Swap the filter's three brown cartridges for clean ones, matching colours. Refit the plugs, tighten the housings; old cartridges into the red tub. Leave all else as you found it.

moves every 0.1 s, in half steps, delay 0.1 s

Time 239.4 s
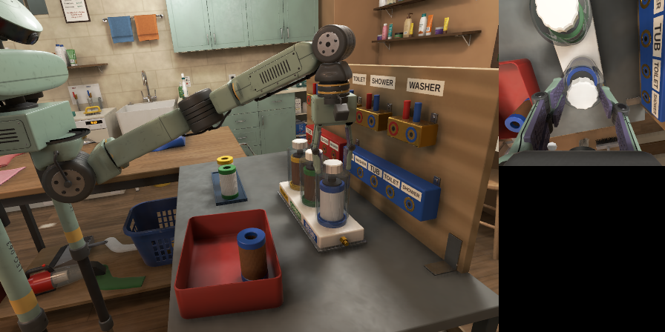C521 R540559406500600500600500506052e465531444

R501500502500376500500
R500498500500376500500
R499500498500376500500
R500500500500376500500
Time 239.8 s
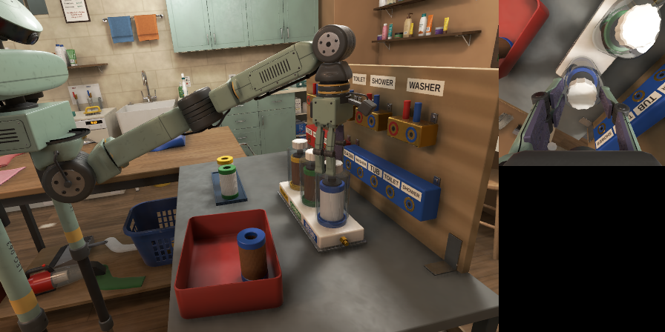C521 R541559406500600500559500581052e465530444

R498500501500374500500
R498500501500376500500
R500500500500374500500
R502500499500372500500
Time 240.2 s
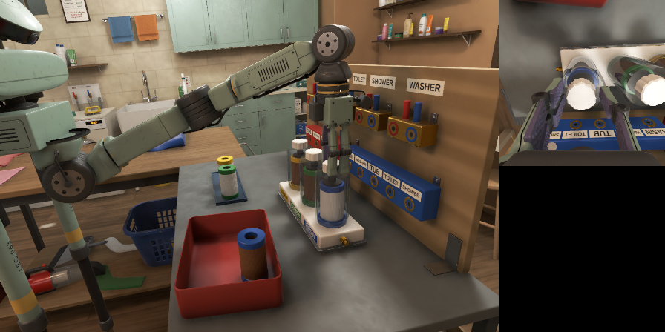C521 R540559406500600500474500597052e464529445

R502500499500376500500
R500500500500386500500
R498500501500400500481
R498500501500436500500
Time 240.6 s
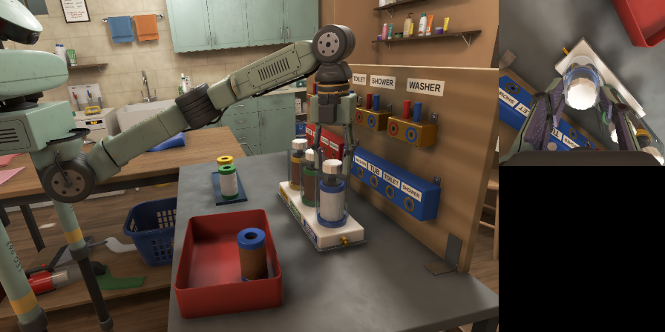C521 R541559406500600500411500545052e464527444

hold
hold
hold
hold
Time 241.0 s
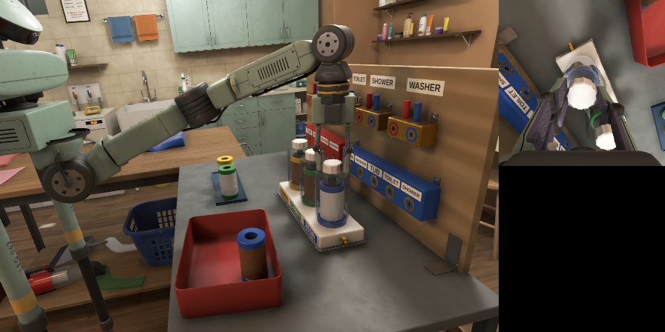C521 R541559406500600500404500527042e464527445

hold
hold
R500500500500506500500
R500500500500536500500
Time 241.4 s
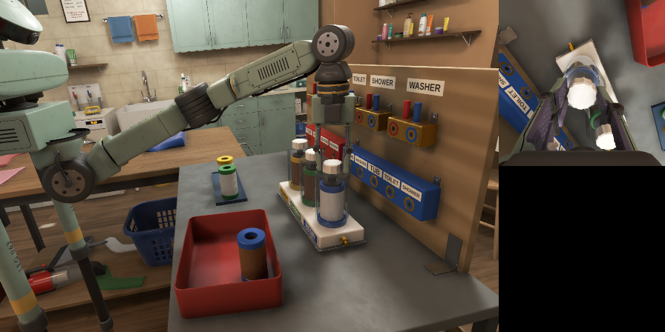C521 R541559406500600500404500528042e464527445

R499500498500572500500
R499500498500598500500
R499500498501610502500
R500500500501614502500
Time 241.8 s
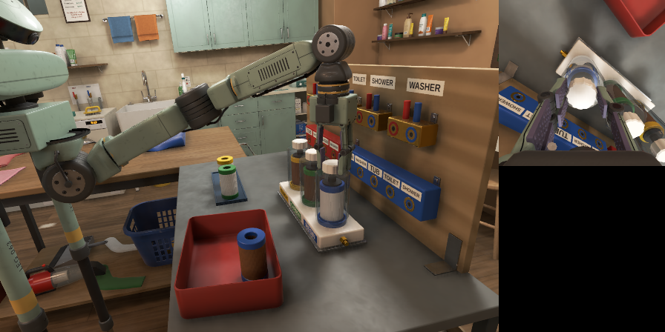C521 R541559406500600500431500572042e464527445

R498500501500618500500
R497500500500616500500
R497500500500616500500
R497500500500616500500
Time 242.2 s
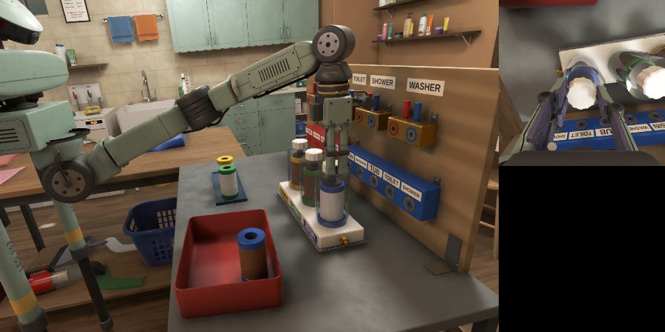C521 R541559406500600500507500600042e464528445

R497500500500616500500
R498500501500618500500
R498500501502616499500
R498500501502618499500
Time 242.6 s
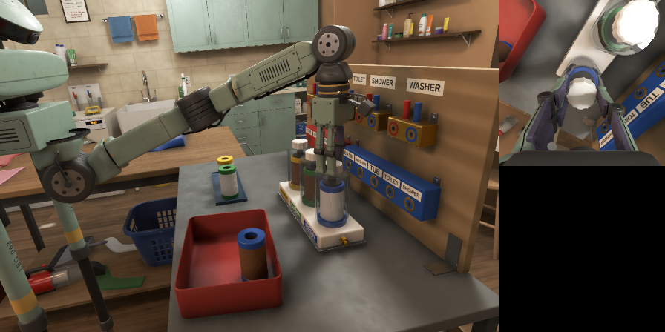C521 R541559406500600499578500563042e465529444

R498500501502618499500
R498500501502618499500
R498500501502618499500
R498500501502616499500
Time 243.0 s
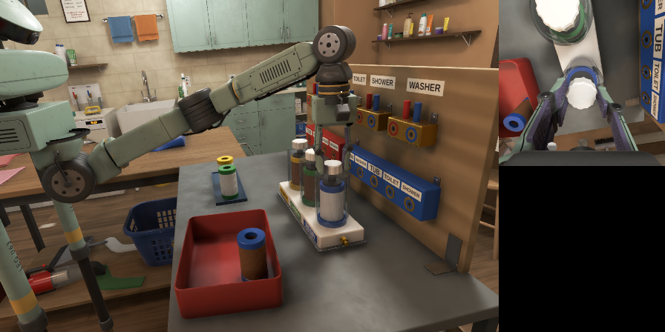C521 R541559406500600500599500485042e465530444

R498500501500616500500
R498500501500618500500
R498500501500618500500
R498500501500618500500
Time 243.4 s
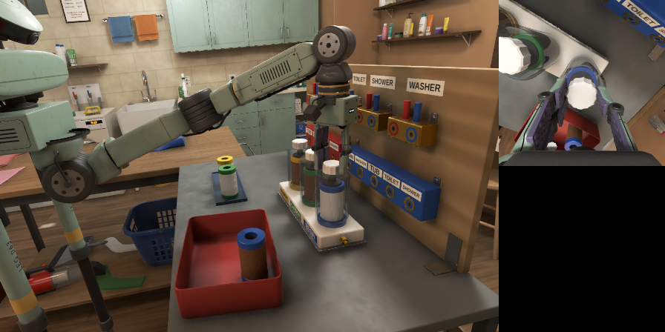C521 R541560406500600500556500417042e465531444

R498500501500614500500
R498500501500596500500
R500500500500578500510
R500500500500544500500
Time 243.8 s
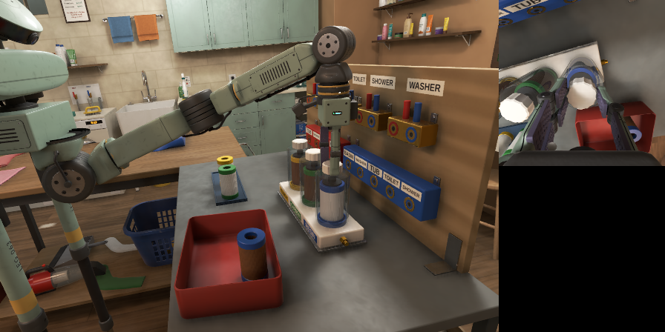C521 R541560406500600500485500401042e465531444

R500500500500516500500
hold
R501500502500494500500
R501500502500462500500e500508500
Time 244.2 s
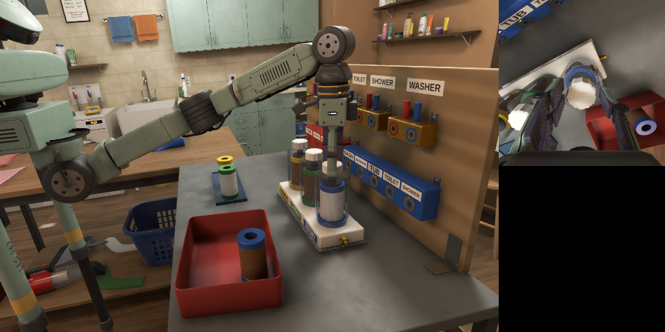C521 R540560406500600500473500404052e465531444

R500500500500428500500
R500502500500402500500
R500500500500390500500
R500498500500384500500
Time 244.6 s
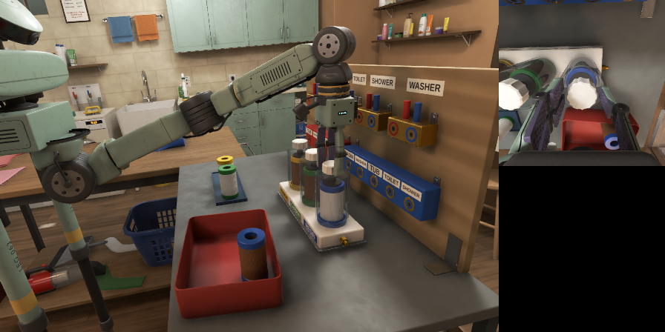C521 R541560406500600500525500403052e466532444

R500498500500382500500
R500500500500384500500
R500502500500382500500
R500500500500384500500
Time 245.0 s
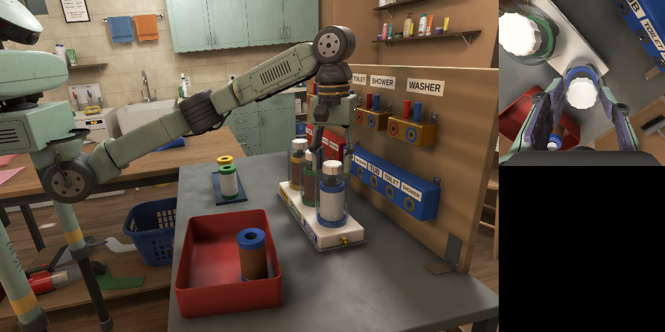C521 R541560406500600500589500454052e465531444

R500500500500384500500
R500500500500382500500
R500500500502382499500
R500500500502384499500
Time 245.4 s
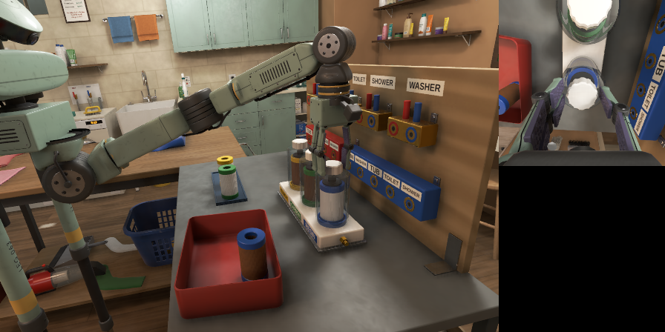C521 R541560406500600500594500534052e465530444

R500500500500382500500
R498500501500384500500
R500500500500384500500
R500500500500382500500
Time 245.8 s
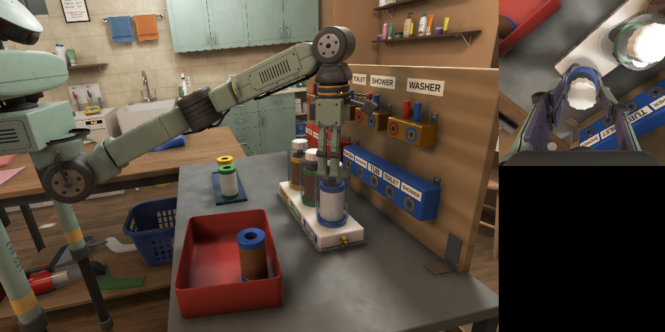C521 R540560406500600500538500592052e465529444

R500500500500384500500
R500500500500384500500e498500501
R500500500500384500500
R500500500500382500500
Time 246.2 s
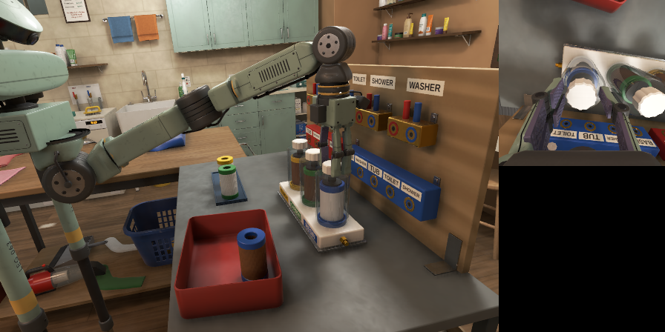C521 R540560406500600500458500591052e464529444

R500500500500382500500
R500498500500384500500
R500500500500386500500
R500500500500392500500
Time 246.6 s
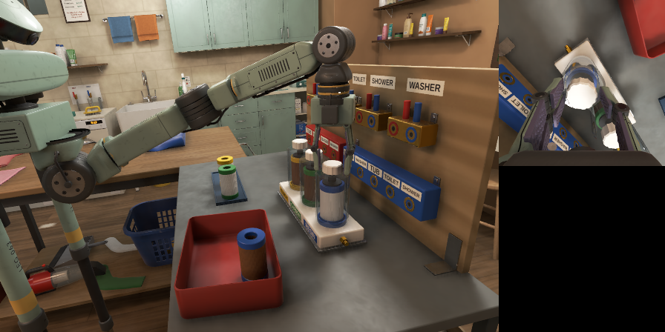C521 R541560406500600500404500529052e464528444

R500500500500408500481
R500500500500442500500
hold
hold
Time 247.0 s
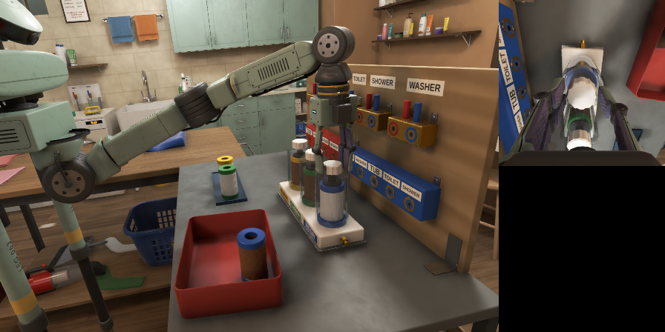C521 R541560406500600500403500476046e464527444

hold
hold
hold
hold
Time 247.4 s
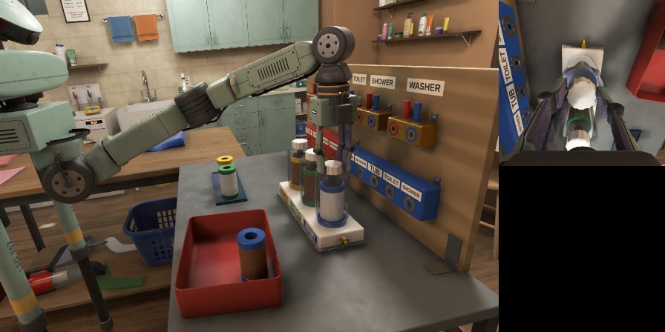C521 R541560406500600500403500476042e464527445

hold
hold
R500500500500538500500
R500500500500578500500
R500500500500604500500
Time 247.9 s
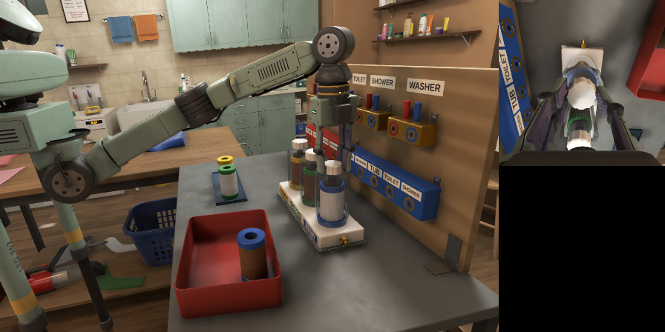C521 R541560406500600500401500484042e464527445

R500500500500612500500
R500500500500620500500
R500500500500622500500
R499500498500620500500
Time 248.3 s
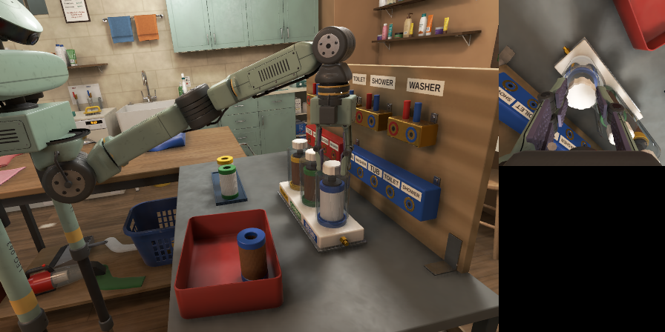C521 R541560406500600500419500558042e464528444

R499500498500622500500
R499500498500620500500
R497500500500622500500
R497500500500620500500
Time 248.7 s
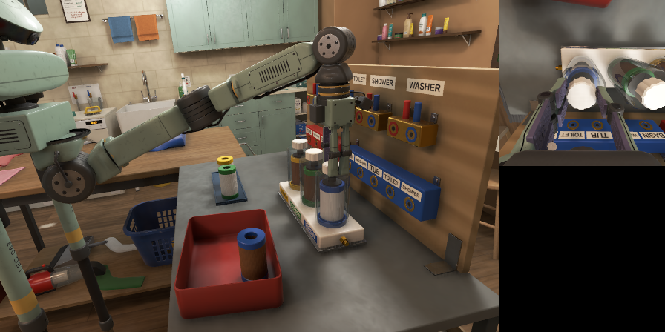C521 R541560406500600500491500600042e464529444

R497500500500620500500
R497500500500620500500
R497500500500620500500
R498500501500622500500
